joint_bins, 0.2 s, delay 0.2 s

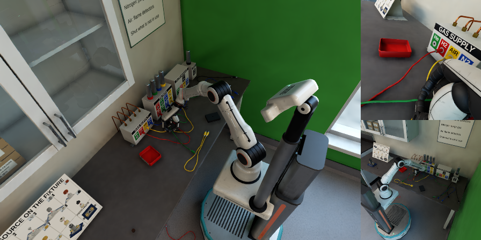R joints 25 43 88 28 73 -110, 632 -88 853, -24 25 -94, 73 68 0, 0, tips 25 57 154, 27 72 156, 10 65 85, -15 62 77, -32 61 70. Torso joints 508. Base. Camera -6 683 2049, 39 -55 -73, -85 -51 -7

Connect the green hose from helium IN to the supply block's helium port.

127 135 115 121 137 127 0 129 133 124 129 124 124 128 127 129 128 128 128 128 128 128 128 128 128 128
